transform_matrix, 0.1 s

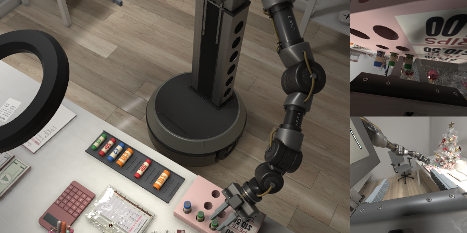R 315 -61 367, -3 99 -10, 100 4 5, 110. L 609 614 62, 80 -19 -57, 24 97 0, 29. Camera 993 811 1209, -41 -40 -82, -70 71 0
right matrix: -0.051 0.998 -0.032 0.315 0.103 0.037 0.994 -0.061 0.993 0.048 -0.105 0.367; gripper: 0.110
left matrix: -0.557 0.236 0.796 0.609 0.135 0.972 -0.194 0.614 -0.820 -0.001 -0.573 0.062; gripper: 0.029

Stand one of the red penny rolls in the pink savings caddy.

right matrix: -0.052 0.998 -0.032 0.315 0.103 0.038 0.994 -0.061 0.993 0.048 -0.104 0.367
left matrix: -0.555 0.245 0.795 0.600 0.150 0.970 -0.194 0.612 -0.818 0.011 -0.575 0.079
